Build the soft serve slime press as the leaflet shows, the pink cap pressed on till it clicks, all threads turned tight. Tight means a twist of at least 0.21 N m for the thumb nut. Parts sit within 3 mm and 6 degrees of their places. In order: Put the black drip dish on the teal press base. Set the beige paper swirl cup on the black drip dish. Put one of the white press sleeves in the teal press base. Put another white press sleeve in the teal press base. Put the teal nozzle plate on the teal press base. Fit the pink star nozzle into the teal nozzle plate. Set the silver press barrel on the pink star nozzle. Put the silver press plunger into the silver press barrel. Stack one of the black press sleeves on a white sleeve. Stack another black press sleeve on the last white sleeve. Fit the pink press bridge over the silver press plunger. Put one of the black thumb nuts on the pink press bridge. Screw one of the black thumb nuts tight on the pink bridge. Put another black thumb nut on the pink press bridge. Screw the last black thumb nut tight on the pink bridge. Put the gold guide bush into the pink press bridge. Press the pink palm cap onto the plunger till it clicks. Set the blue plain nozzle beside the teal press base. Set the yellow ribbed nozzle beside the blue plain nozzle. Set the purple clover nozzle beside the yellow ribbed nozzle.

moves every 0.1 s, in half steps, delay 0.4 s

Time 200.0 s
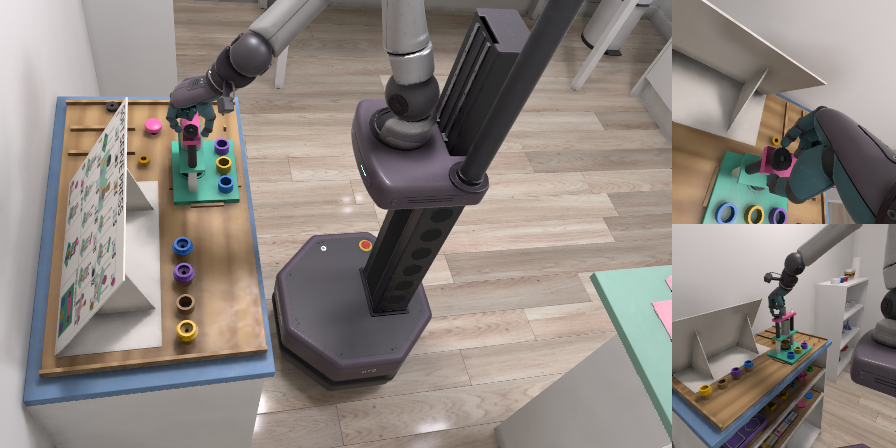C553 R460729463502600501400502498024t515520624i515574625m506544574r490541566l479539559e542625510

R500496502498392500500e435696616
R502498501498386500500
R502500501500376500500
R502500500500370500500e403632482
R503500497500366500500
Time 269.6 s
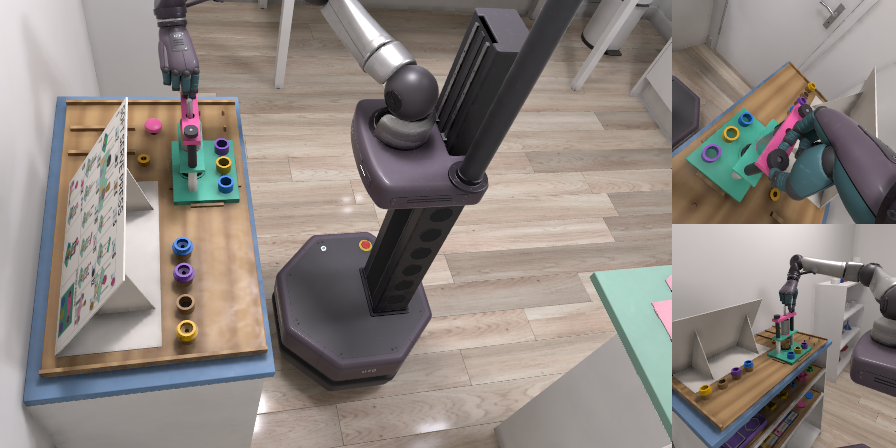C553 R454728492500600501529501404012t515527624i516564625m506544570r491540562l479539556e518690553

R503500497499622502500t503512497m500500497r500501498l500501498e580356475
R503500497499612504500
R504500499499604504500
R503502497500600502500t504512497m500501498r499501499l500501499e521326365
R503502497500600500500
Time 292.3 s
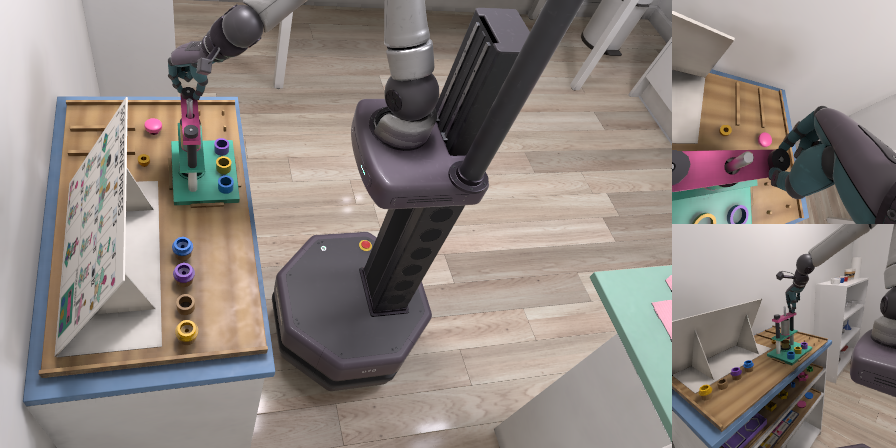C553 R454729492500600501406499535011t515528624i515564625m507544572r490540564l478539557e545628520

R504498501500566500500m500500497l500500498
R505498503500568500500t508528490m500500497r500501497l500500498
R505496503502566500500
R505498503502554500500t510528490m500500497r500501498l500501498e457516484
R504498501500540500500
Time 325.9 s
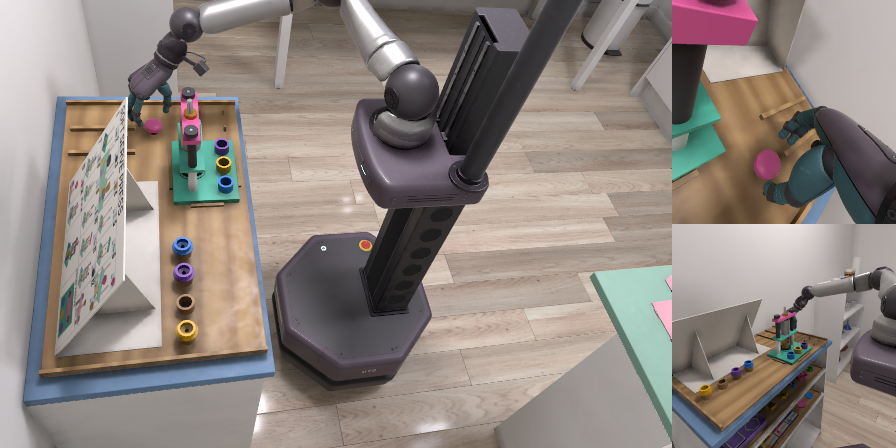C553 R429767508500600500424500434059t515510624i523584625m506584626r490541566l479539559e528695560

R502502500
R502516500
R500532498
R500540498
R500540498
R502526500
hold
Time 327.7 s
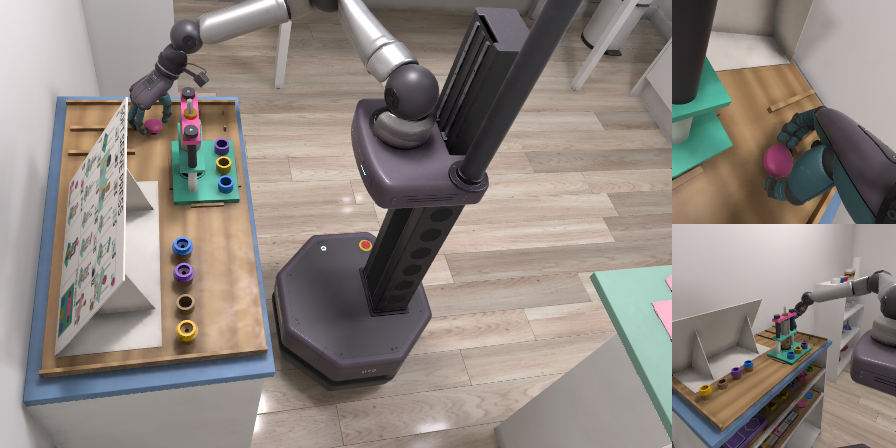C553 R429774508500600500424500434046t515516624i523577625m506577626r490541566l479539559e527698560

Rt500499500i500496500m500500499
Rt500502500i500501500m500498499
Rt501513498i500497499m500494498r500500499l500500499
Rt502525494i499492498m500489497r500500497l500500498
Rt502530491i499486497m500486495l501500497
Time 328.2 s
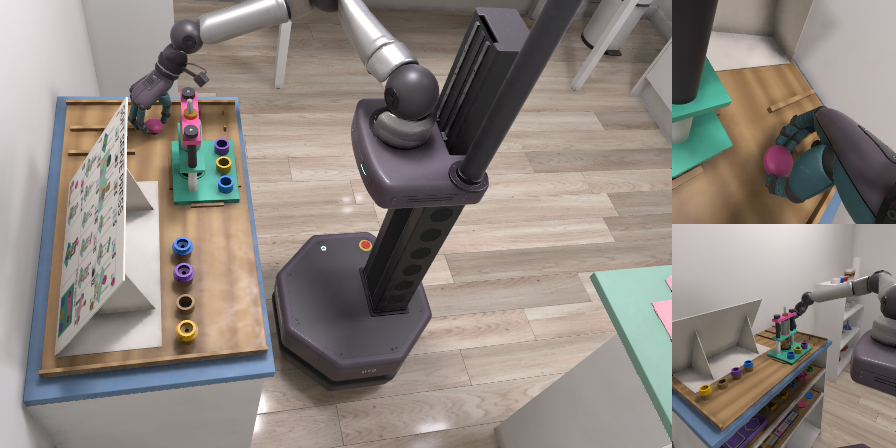C553 R429774508500600500424500434038t515518625i523571625m506571626r490541566l479539559e527698560

R502496500t502528492m500485495r500500497
R502482500i498485496m500483494r500500497l501501497
R502462500e507486502
R505430495t502528491r500500497l500500498e509470502
R508406492i498487497m499485495r500500497l500500498
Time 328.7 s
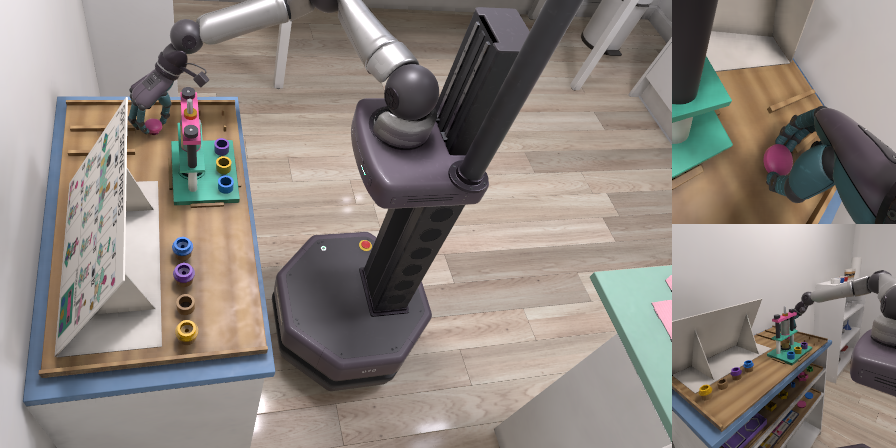C553 R429774508500600500424500434034t516522624i524571625m506571625r490540563l479539557e527698560

R515386484
R522378478500498500500
R529376468t501528492r500501498l500501498e524428496
R534378463e525430494
R543382455e527430492
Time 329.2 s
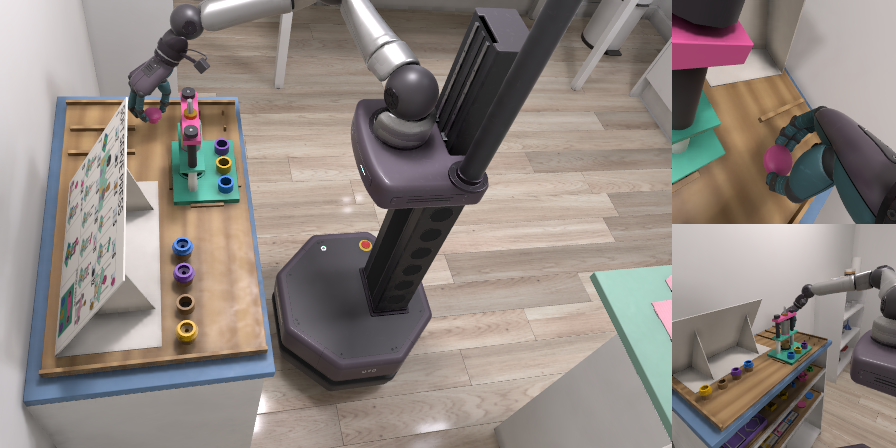C553 R429762508500600500424500435034t516521624i524570625m506570625r490540559l479539553e528693561

R547386448i498486496r499501499l500501499e530430489
R554392442e531430484
R557398437e533430482
R562406432r500502499l500501500e532432480
R567414426e532436478
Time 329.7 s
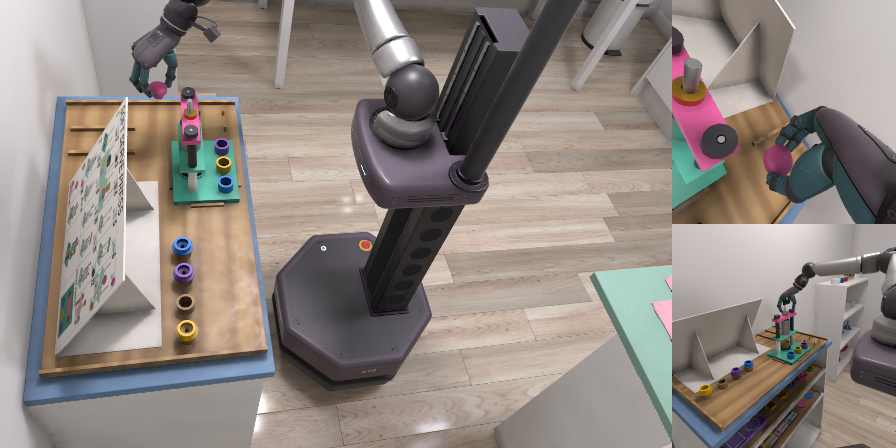C553 R436735500500600500425500434034t516521624i524571625m506571626r490541557l478541551e534677559

R570434424e532442478
R567458428e528452479
R548492450
R525520474
R508524492
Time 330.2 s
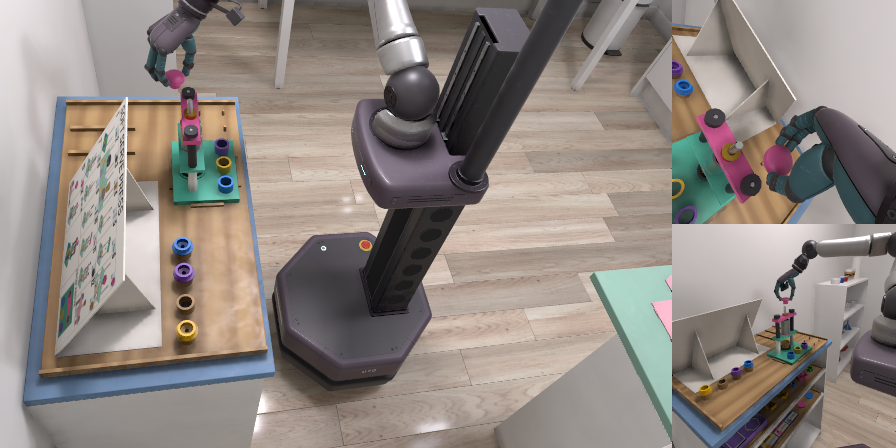C553 R449713486499600500425500434034t516521624i523570625m506570626r490543556l478542551e541661555

hold
hold
hold
hold
hold
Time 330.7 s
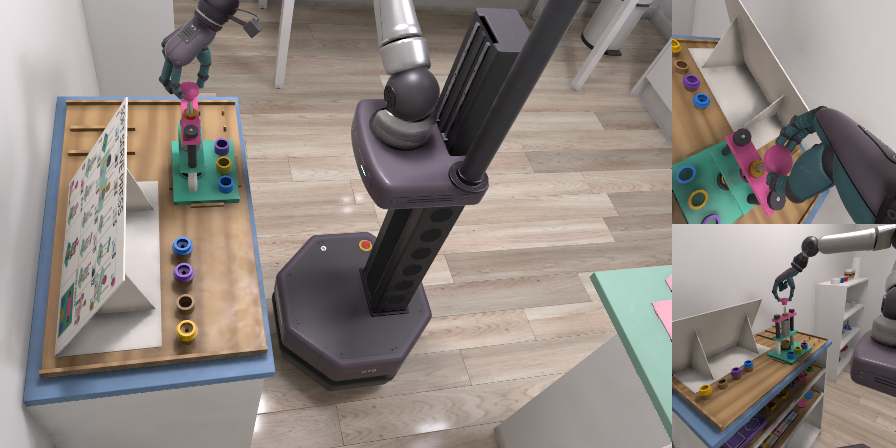C553 R457713477500600500425500434034t516521624i523570625m506570626r490543556l478542551e544655553

R502500500
R502500501
hold
Rt500528492
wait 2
R501502498
R501506498504500501500
R501510498
R503508497
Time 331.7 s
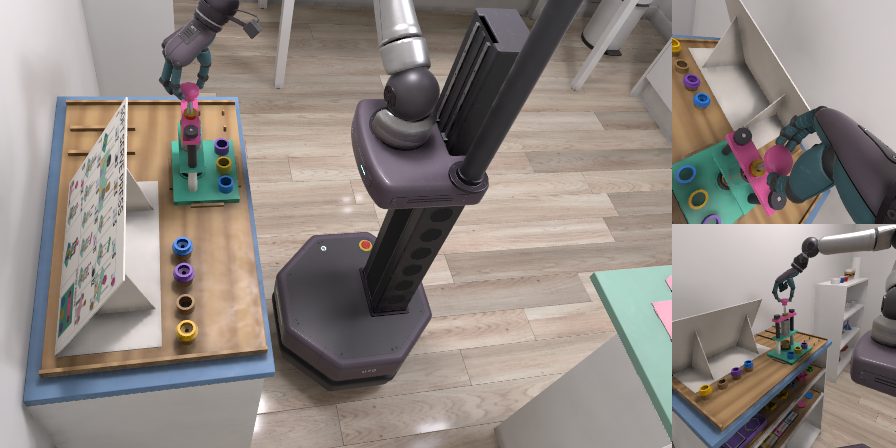C553 R457714478500600500425500434034t515521624i523570625m506570626r490543556l478542551e544655553

R504508499502500500500
R502506500
R502508500
R502510500
R502510500
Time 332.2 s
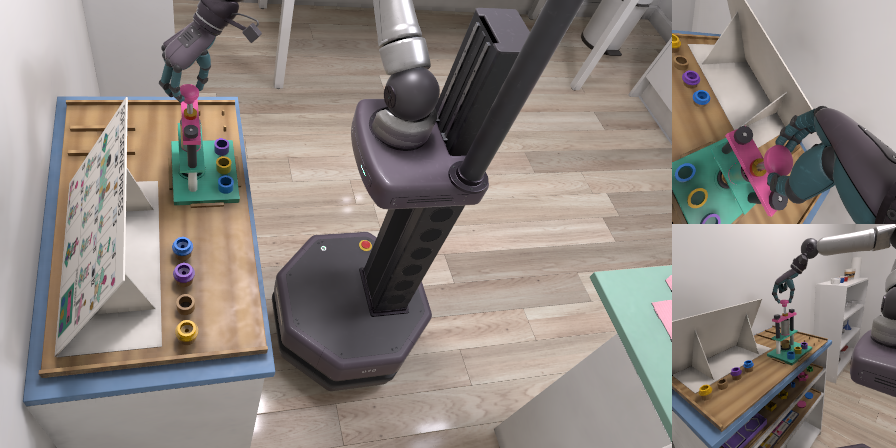C553 R456715477500600502425501434034t514521624i523570625m506570626r490543556l478542551e544654552

R502506500
hold
hold
R504506499t503534488i499484495m500482493
R504510499t506549477i498475491m499474488r500500501
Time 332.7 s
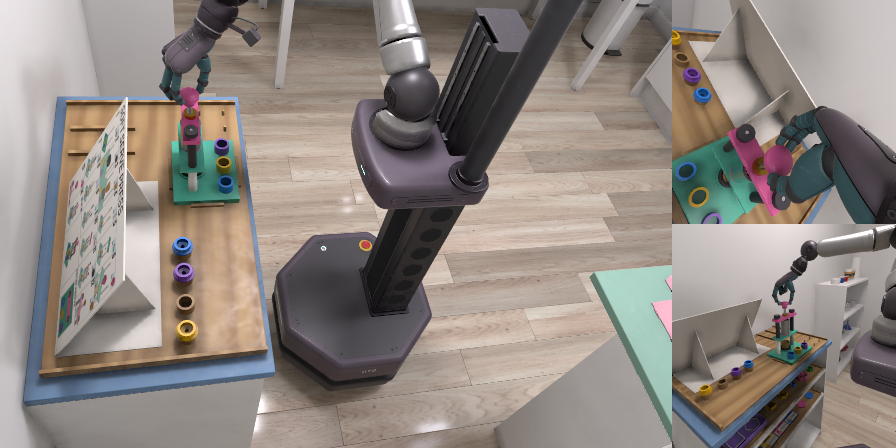C553 R456717477500600502425502434034t514521624i523570625m506570626r490543556l478542551e543654552

R502514500t506551474i497474491m499473487
R502518501t507552473i496474490m500471487
R502522501r500500499
R502526501
R500526502
Rt506552473i497474491m507475489
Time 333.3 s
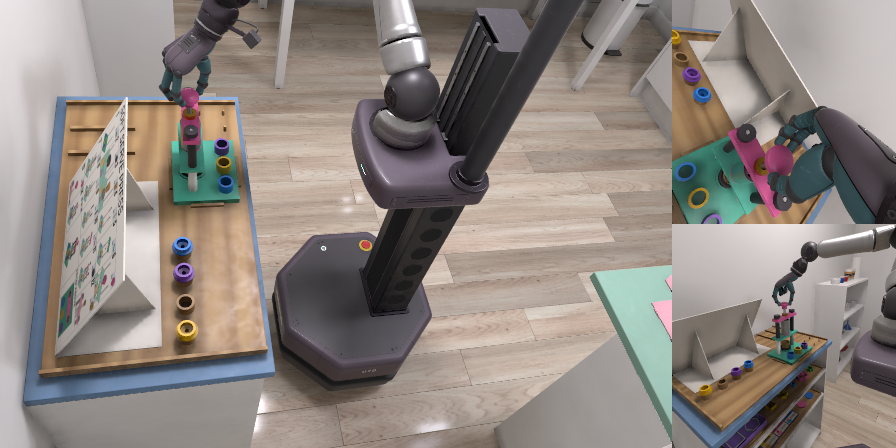C553 R457718477500600502425501434032t514522624i525569625m503570625r490543556l478542551e543654552

hold
hold
R500518502t501529491i499486496m503486495
R500512502t499500500i500499500m499499500e497508505
R500506502t499498500i500502500m498501500
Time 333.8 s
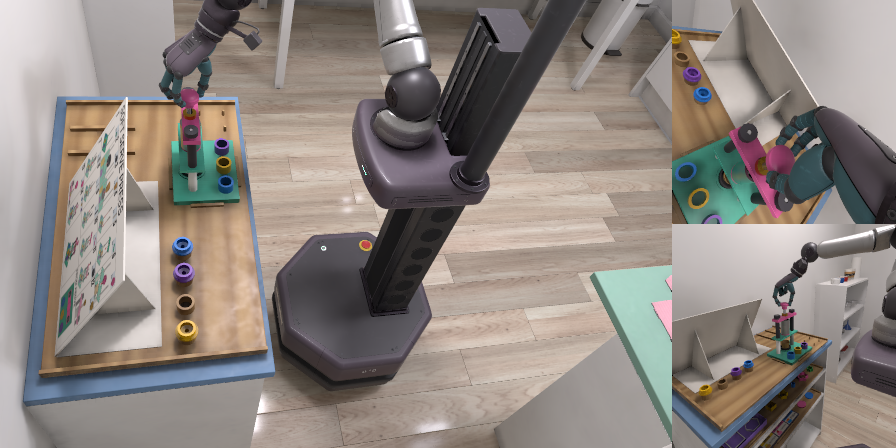C553 R457719477499600502425501434031t517522624i523569624m498567624r490543556l478542551e543655552

R500500502t499496500i500504500m498503500
R502494500t499490499i500511500m500511500r500499502l500499501
R502488500i501512500m503513500r500496504l501498505
R504472499t498495500i501506500m504507500r500499505l500499504
R503454495500504500500t499501500i501500500m505502500r500499503l501498506
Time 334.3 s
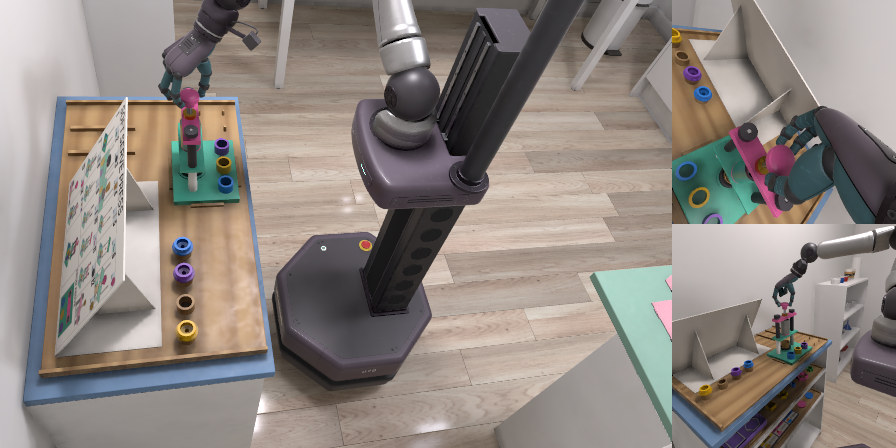C553 R457719477500600502425502434036t517519624i523571625m499569625r490543556l478542551e543655552

R505454476500516500500t499503501m505499501r500501505
R505466452500530500500
R508488430499540502500m502500500l500500502e505414419
R508508422499544502500r500500502
R508522422500544502500
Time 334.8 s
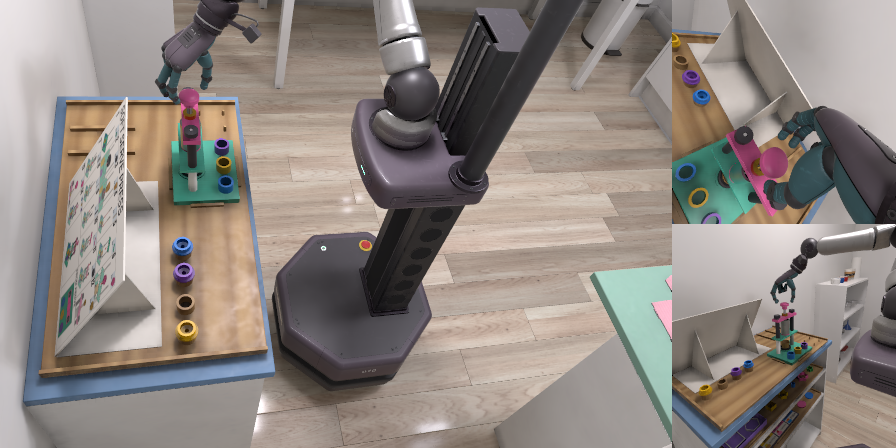C553 R457714477500600502424502435053t516512624i524581625m503580625r490541561l478540556e544654552

R507530424500544500500r500499501
R507532424498546500500r500499501
R508536428499546502500e481454379
R506538431499546502500e471472394
R507540433499546502500e458490409
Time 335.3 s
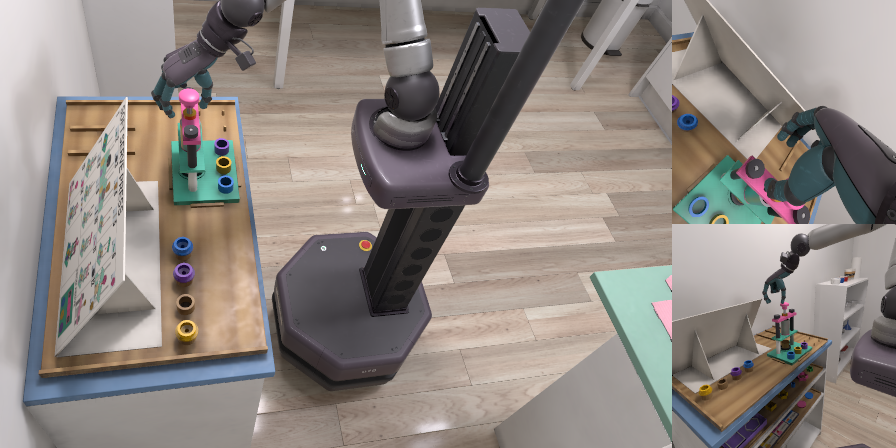C553 R458714462501600502408501461051t515514624i524580625m506580625r490541565l478539559e544636533

R505542433499546502500e444502421
R505546435499544502500e433516428
R505550437499544502500e426526431
R506554439499544502500e424536432
R507558443499546502500
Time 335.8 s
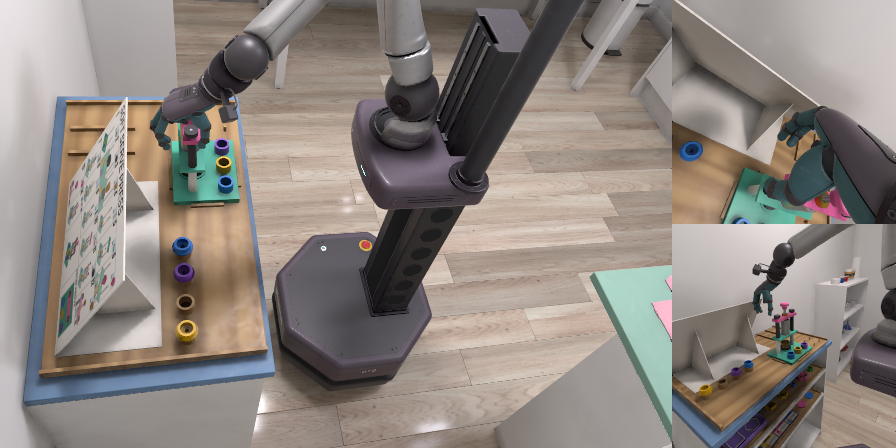C553 R459723446501600501400501495051t515514624i524580625m506580625r490540566l478539559e539626508

R506560447500546502500
R505564452500546500500
R506566455498544500500
R505570462498544500500
R505574468499544502500e444566431
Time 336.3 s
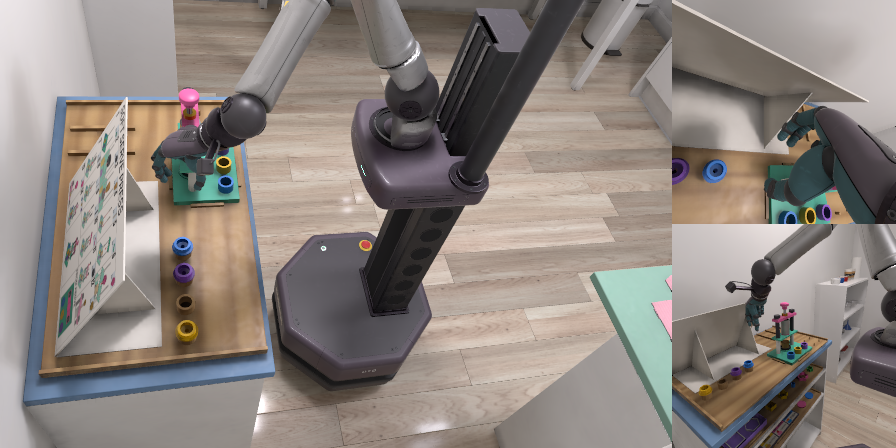C553 R459735432500600500404500529051t515514624i524580625m506580625r490540566l478539559e523632492

R502576475500544502500e448570436
R502576483500542500500e454570443
R502568491500534500500e465558455
R501556498498522500500
R502536500498512500500
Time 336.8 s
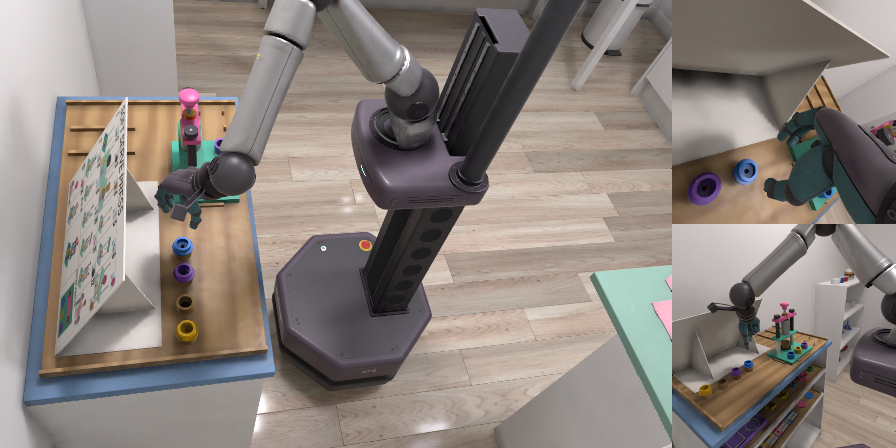C553 R460751422500600500420500560051t515514624i524580625m506580625r490540566l478539559e510644476

hold
hold
hold
R501498504
hold
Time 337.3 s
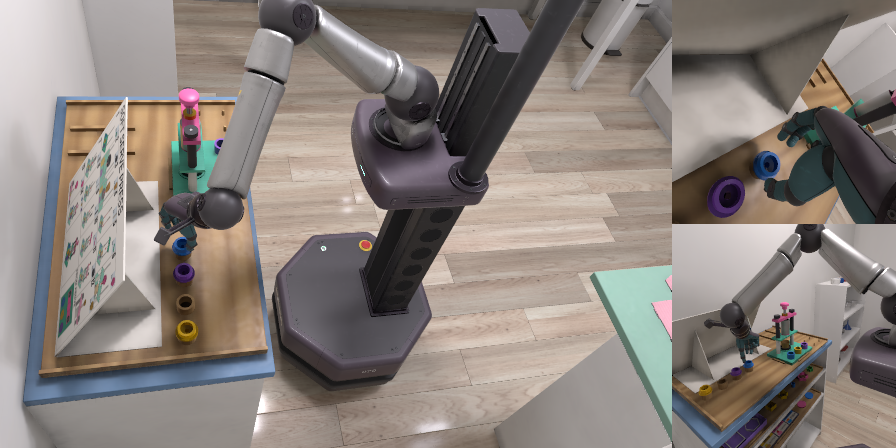C553 R460764420500600500434500575051t515514624i524580625m506580625r490540566l478539559e502656467

hold
R501498504
hold
R501498504
R501498504
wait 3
Re492510508
Re477526524
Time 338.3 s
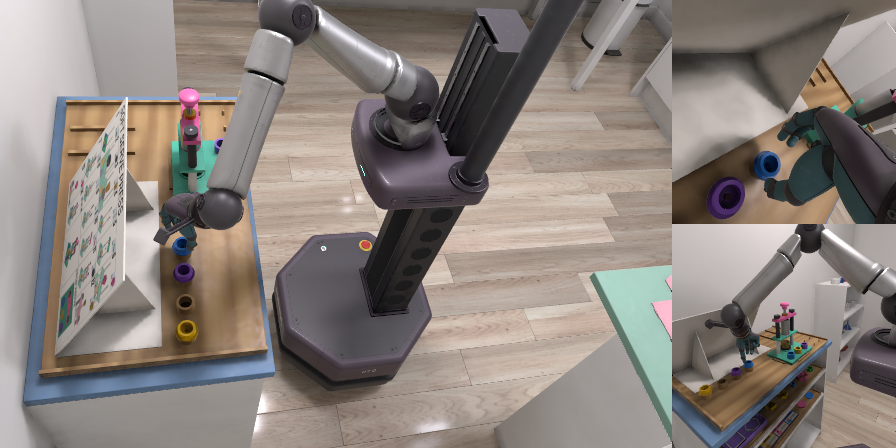C553 R460764420500600500434500575051t515514624i524580625m506580625r490540566l478539559e502656467

Re466542539
Re461552544
Re461560544
Re463562544
Re473550531
hold
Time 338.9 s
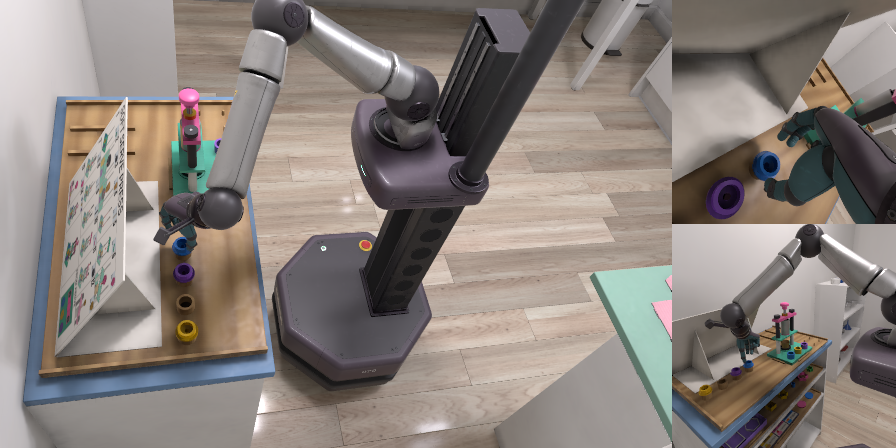C553 R460764420500600500434500575051t515514624i524580625m506580625r490540566l478539559e499659470

hold
hold
R502514501
R502530501
R502540501
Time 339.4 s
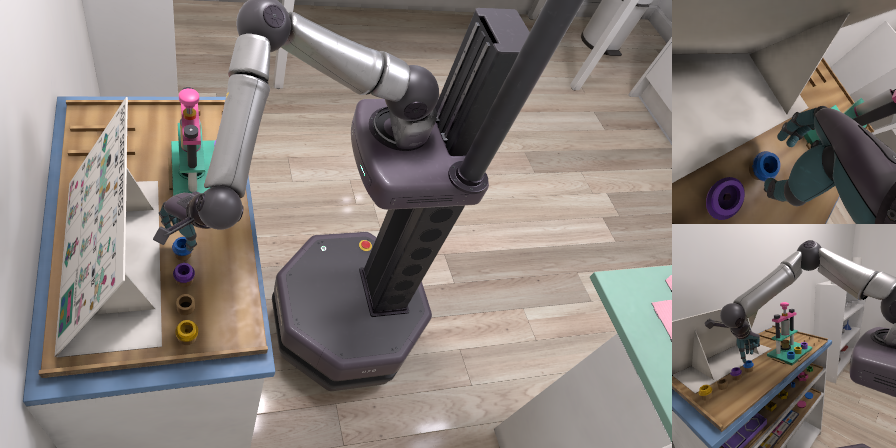C553 R460764420500600500434500575051t515514624i524580625m506580625r490540566l478539559e492670479

R502536501
R502524501e493522496
hold
hold
hold
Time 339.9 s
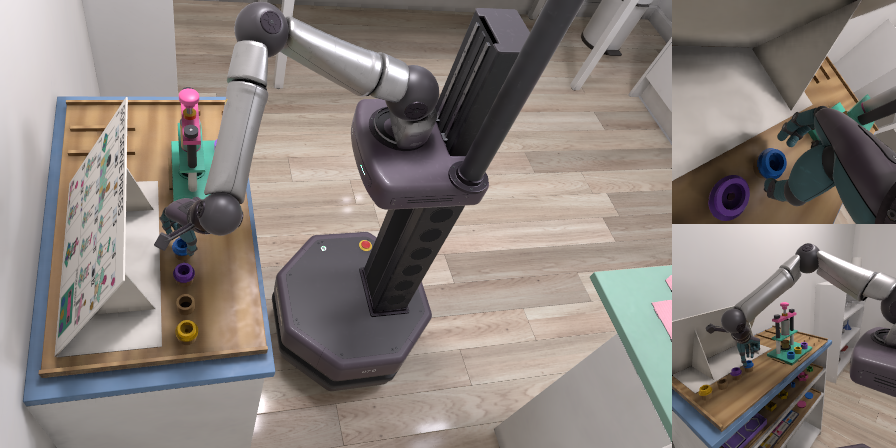C553 R460769420500600500434500575051t515514624i524580625m506580625r490540566l478539559e491672478

hold
Rt500505500i500495500m500495500
R500498502
Rt500505500i500495500
Rt500504500i500496500m500495500
Rt500504500i500496500m501495500
Rt500504500i500496500
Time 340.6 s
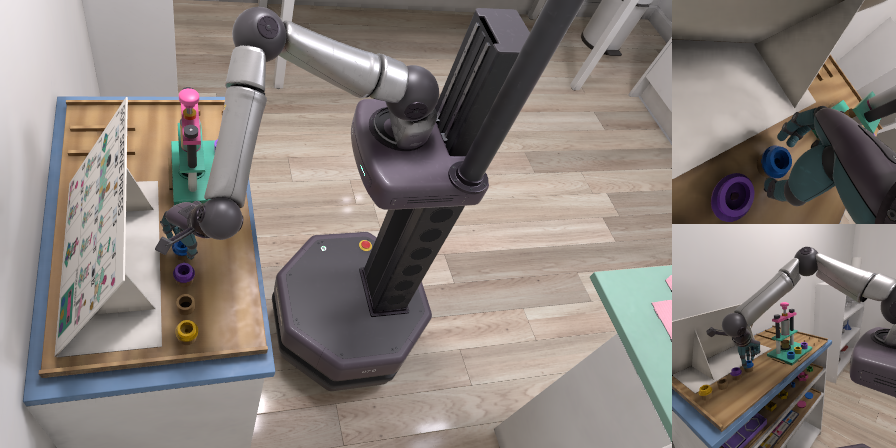C553 R460771420500600500434500575049t515514624i524579625m506579625r490540566l478539559e491675477

Rt500504500i500496500m500495500
Rt499504500i500496500m500495500
Rt499505500i500496500m500495500
Rt499500500i500496500m500501500
Ri500496501m500501500
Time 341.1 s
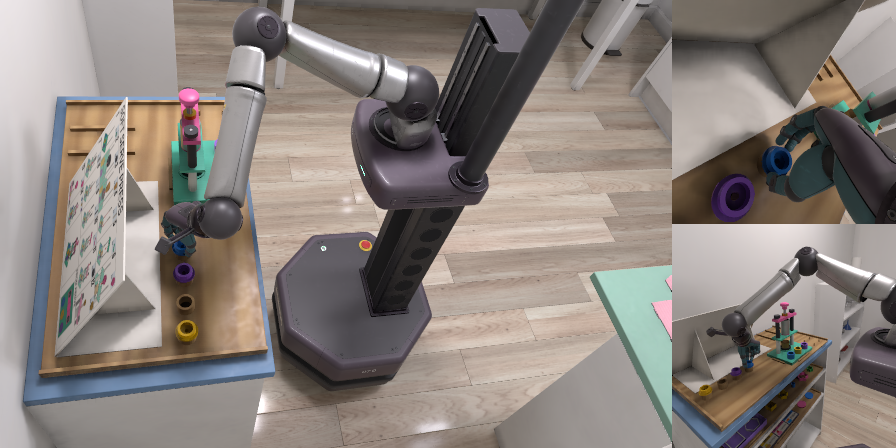C553 R460771420500600500434500575035t516521624i524571625m507571625r490540566l478539559e491675477

Rt500505499i499500500m500498499
Rt501512497i499498499m500494498r500500498l501500499
Rt502514497m500494498r500500497l501500497
R501490504i500495498m500493498
R501476504t501513497i499494498r500500497
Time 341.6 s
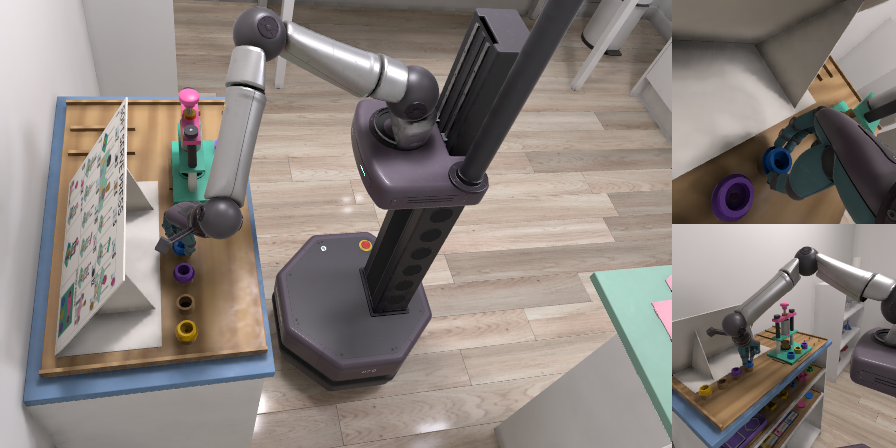C553 R460771420500600500434500575031t515522625i524566626m506569626r490540566l478539559e491675477

R505454503m499492498r500500497l501501498
R511432504l501501498
R528422516r500500497l500500498e519452526
R552426537l500500498e524444541
R566438560500502500500t500514497r500501497l500500498e528442557
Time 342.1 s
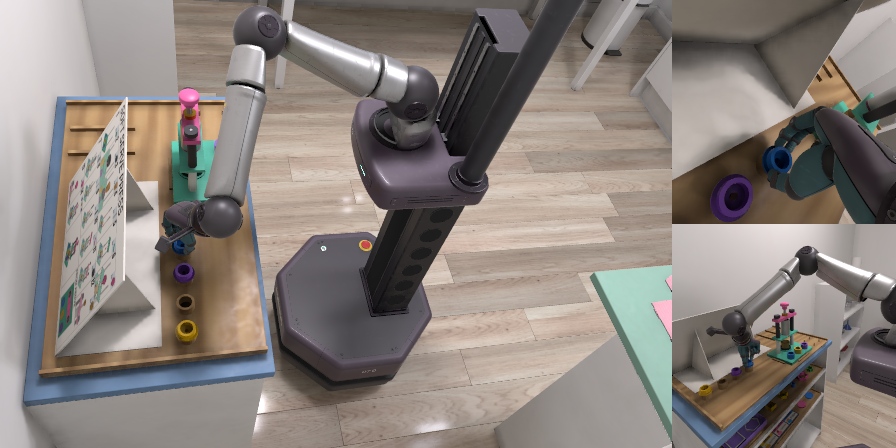C553 R460770420500600500434500575028t516525624i524567625m507568625r490540563l479539556e491674478

R570450580t500515496i500494498m500492497l500501498e533440568
R567460593502502500500t500517496i500493499m500491497l500501498e537444576
R562470602502502500500t500518496r499501498e542446582
R553478609l500501499e547452585
R545486613i499493498r499501499e552456588
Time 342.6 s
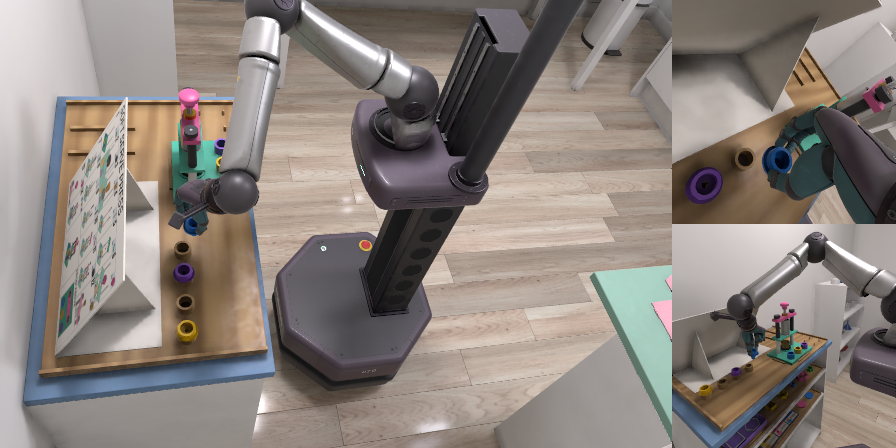C553 R467755425500600499434500575027t516525624i523567625m506568625r490540559l479540553e496662485

R532496616500502498500e554464588
R517508615t501517495r500502499e551476584
R495524600500504500500e533496568
R475542566502502500500e501520539
R469552534
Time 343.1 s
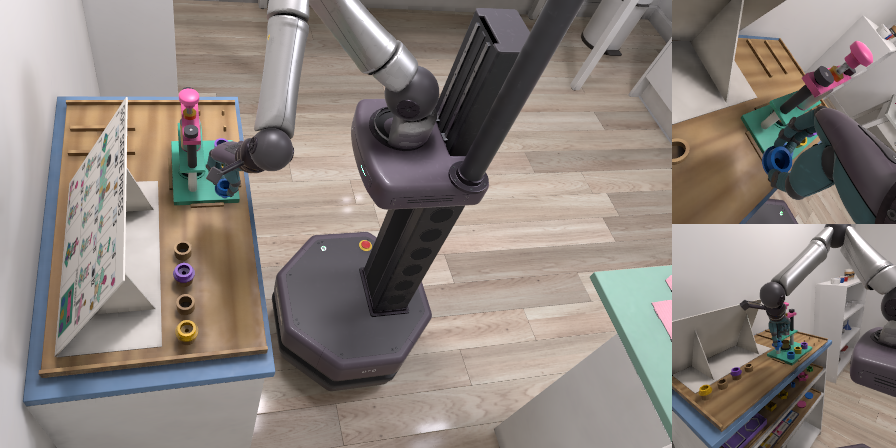C553 R480749448499600500435500576027t515526625i524567625m506568626r490542556l478542551e506650503

R478552511
R493538504
hold
hold
hold
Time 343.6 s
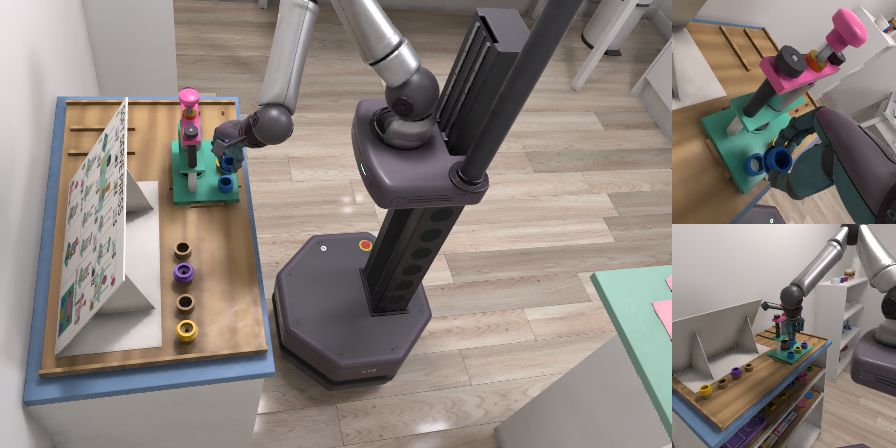C553 R479755466500600500436500577027t515526624i524566625m506568626r490543556l478542551e510650516

hold
hold
hold
R502500500
R501500498
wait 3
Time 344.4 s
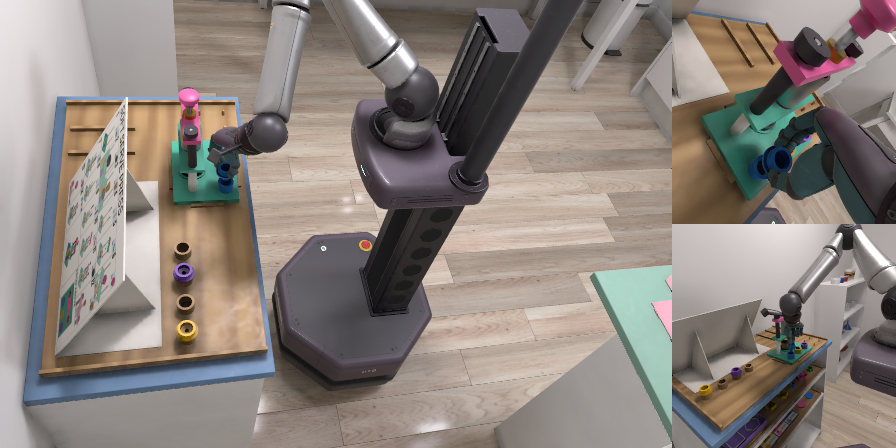C553 R477760467500600500436500577027t515526624i524566625m506568626r490543556l478542551e508653515

hold
R502504500
R504508499502500501500
R504510499
R504508499
R502506500
R502506501
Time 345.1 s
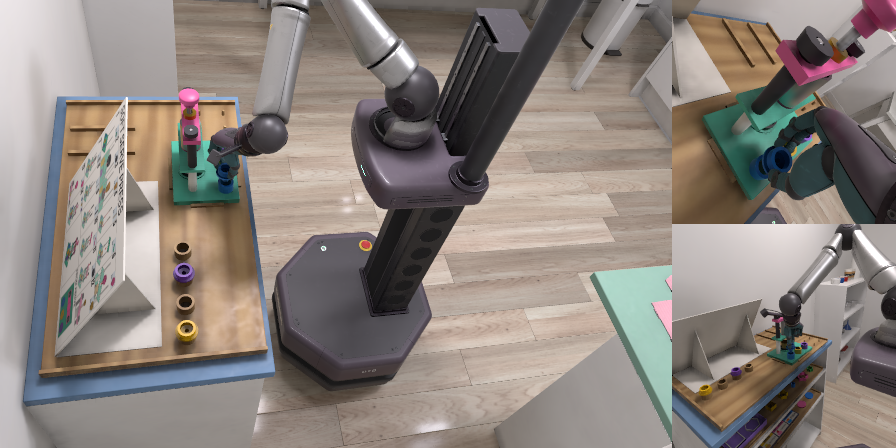C553 R477760466500600500436500577027t515526624i524566625m506568626r490543556l478542551e507654515

R500508502
R502510501
R502512501
R502512501e490516500
R502512500
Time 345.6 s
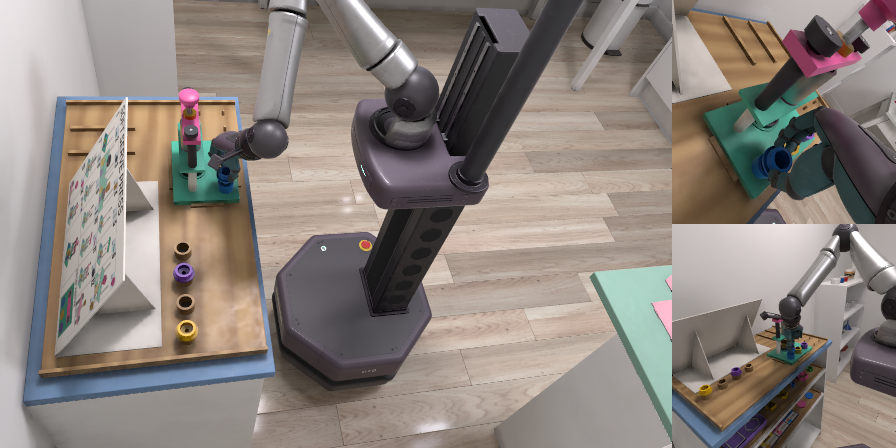C553 R478762466499600501436499577027t515526624i524566625m506568626r490543556l478542551e505655513

R500512500
R500512500i498492498m500490496
R502512501
R502510501
hold
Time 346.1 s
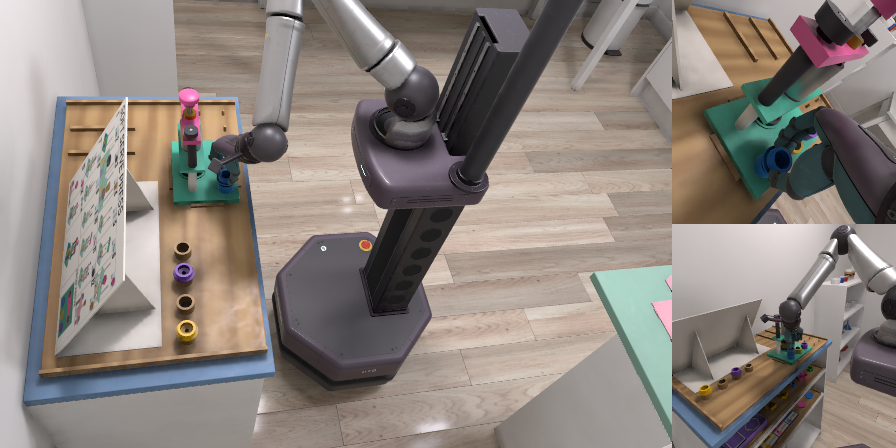C553 R478765466500600501437499577027t515526624i524566625m506568626r490543556l478542551e504657513

hold
R502498501
hold
hold
hold
hold
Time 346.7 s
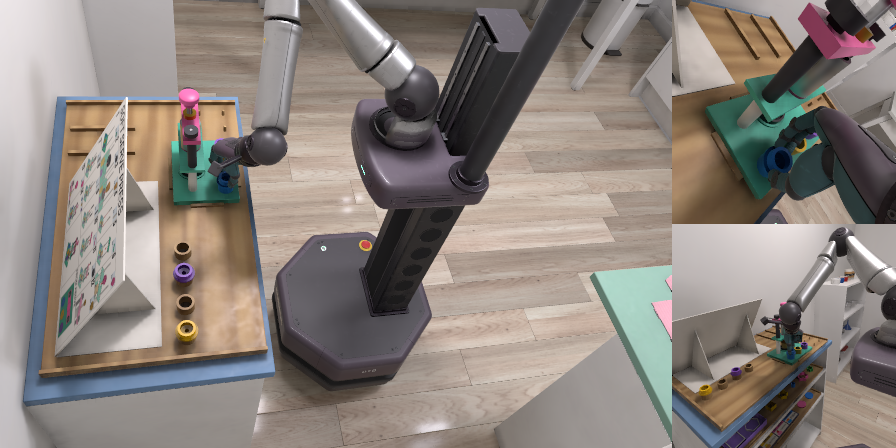C553 R478767466499600501436499577027t515525624i523566625m506568625r490543556l478542551e502659512

hold
Rt500509498i500496499m500495498
Rt500501500i500499500m500499500
Rt500498500i500502500m500502500
Rt500496500i500504500m500504500
Rt500492500i500510500m500509500r500499502l500499501
Rt500490500i500512500m500511500r500498504l500498504
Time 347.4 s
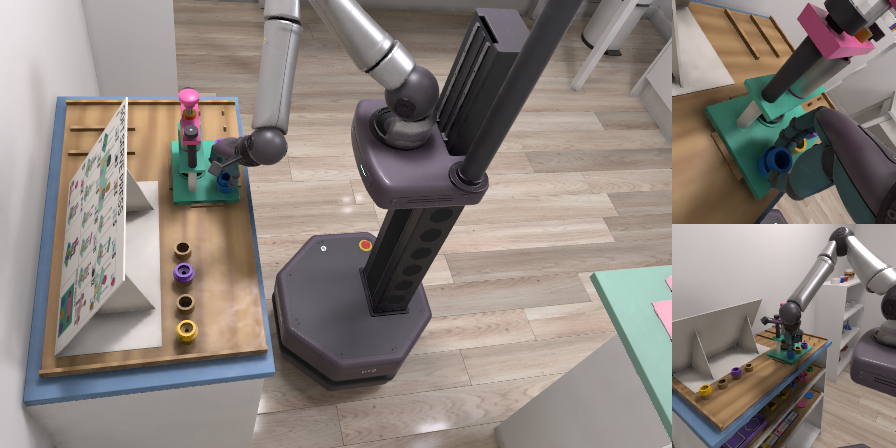C553 R478767466499600501436499577028t515525624i523566625m506568625r490543556l478542551e503659513

Rt500493500i500509500m500507500r500497505l500499503
Ri500504500r500499506l501499505
hold
Rr500500504l500500503
Rl500500502
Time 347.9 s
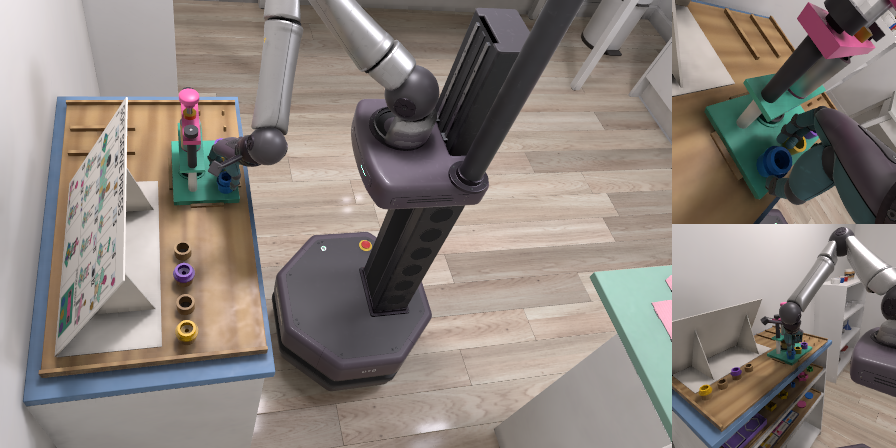C553 R478767466500600502436499577048t515515625i524578625m506578625r490542558l478540553e503659513

Rr500500502l500500502
R500488500r500500502
R502468500
R508444498l501499501
R521424495e543448508
R531422476e536452496
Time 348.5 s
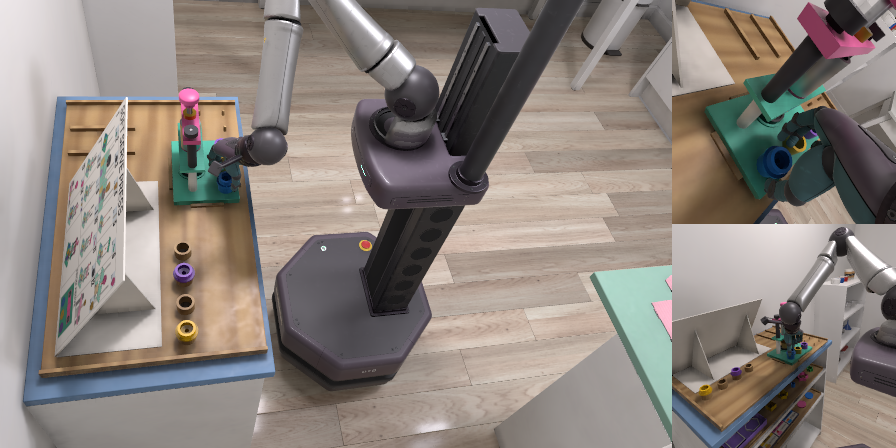C553 R478767466500600501436499577051t515513624i524580625m506580625r490541565l478540558e503659513

R537438442e511472467
R535460407e482494434
R526478387e463512414
R518486378500498498500e459522405
R510492378e460528401
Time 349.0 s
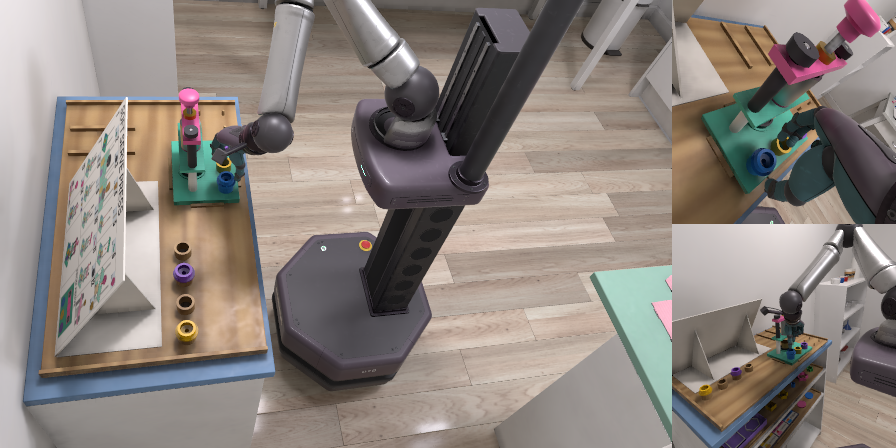C553 R480755465499600501437498577051t515513624i524580625m506580625r490540566l479539560e509650513

R506496377498498500500e466532399
R500500379e471536398
R495502378e476540399
R492504379e482542397
R490506379498498500500e488544398
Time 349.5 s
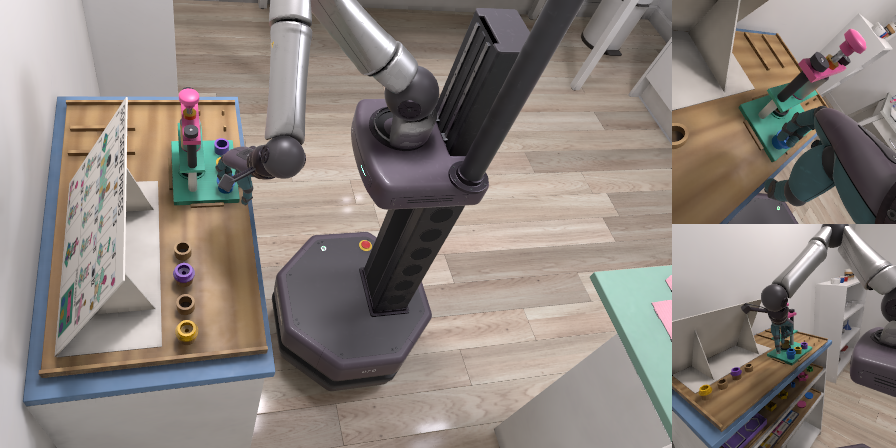C553 R485749441500600502436499577051t515513624i524580625m506580625r490540566l479539560e503652495

R488510380e495546401
R484512381498498500500e501548401
R480514381e507552400
R474518385498498500500e514552402
R471522388e518558403
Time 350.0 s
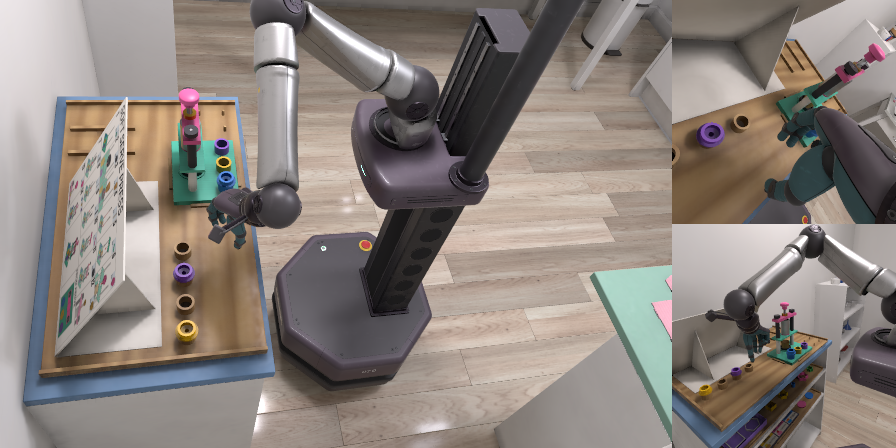C553 R484750413500600501435499576051t515513624i524580625m506580625r490540566l479539560e498661472

R463528396e523564406
R455534408e525566416
R455540431e521564433
R465540459
R480534484
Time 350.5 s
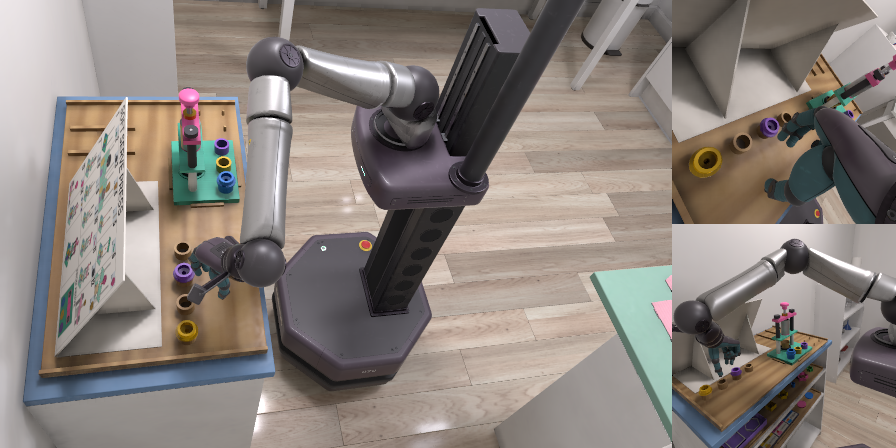C553 R479754386500600501435499576051t515513624i524580625m506580625r490540566l479539560e499672450

R489520498
R497506503498498500500
R500500502
hold
hold
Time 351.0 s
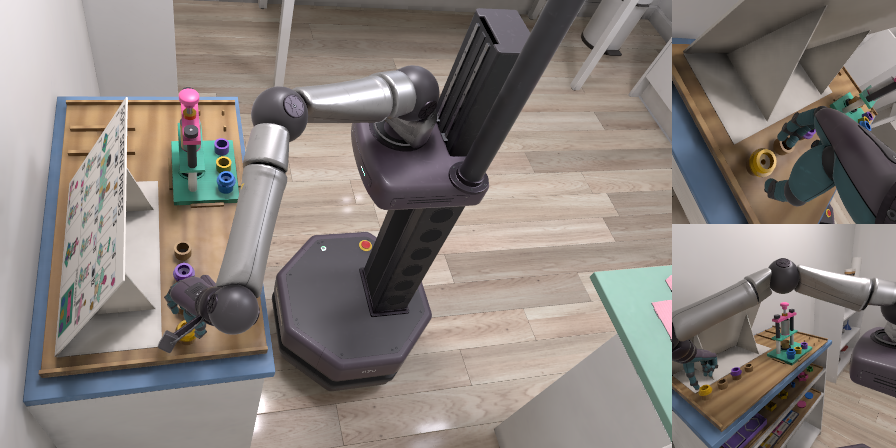C553 R471763372500600501434499576051t515513624i524580625m506580625r490540566l479539560e503685436

R500514502
R499528502
R499538502
R499534502
R501522504
